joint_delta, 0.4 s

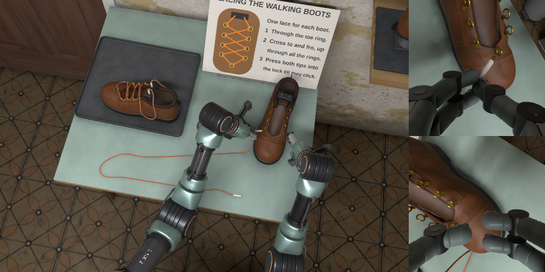R joints 53 -14 85 -1 -108 144, 685 -98 891, 48 21 -85, -59 -64 -49, 8, tips 0 -13 129, 12 12 131, -12 12 130. L joints 61 -12 71 16 -108 84, 689 45 900, 31 -42 -85, -44 -86 26, 0, tips 0 4 147, 12 -6 148, -12 -4 148. Torso joints 491. Base. Camera 168 34 2144, 35 11 -93, 32 -95 1

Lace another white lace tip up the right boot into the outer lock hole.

R524570424704517572499i500499500m500500500 L527475434447507426500t500494497i500507497m500505498 B500500500
